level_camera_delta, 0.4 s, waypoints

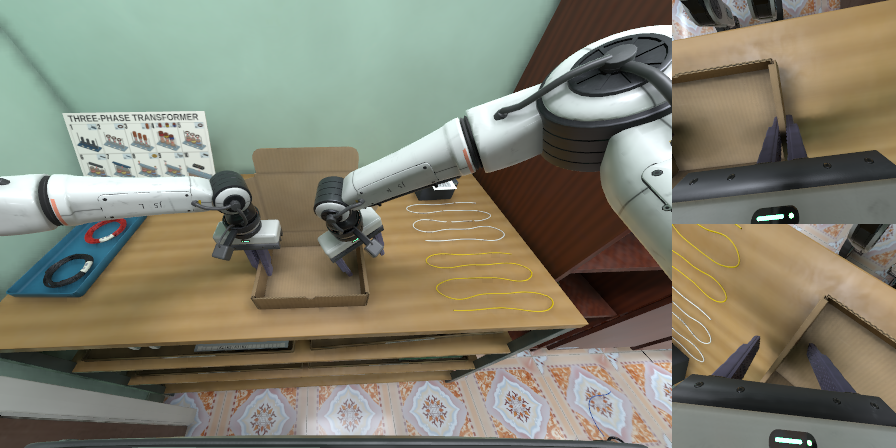R 73 488 326, 29 94 17, -84 34 -43, 88. L -184 510 311, 1 100 0, -100 1 -4, 9. Base. Head 0 47. Camera 531, 0 73 68, 100 0 0

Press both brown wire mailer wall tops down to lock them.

R485486497515446481500 L501502500500500499498 E500499
